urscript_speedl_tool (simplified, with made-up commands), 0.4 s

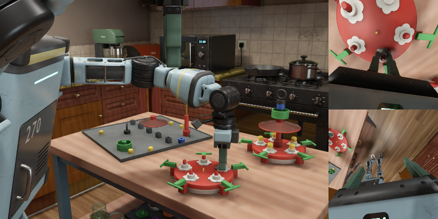R 11 48 530, 0 100 0, 2 0 -100, 110. L 174 422 933, 0 100 0, 26 0 97, 21. Base. Camera 473, 0 25 97, 100 2 0

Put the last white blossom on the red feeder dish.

right: speedl(in_tool([0.000, 0.000, 0.000, 0.00, 0.00, 0.00]), a=5)
right: rq_move(0)
left: speedl(in_tool([0.000, 0.000, 0.002, 0.00, 0.00, 0.00]), a=5)
left: rq_move(172)
set_base([0.000, 0.000, 0.000])
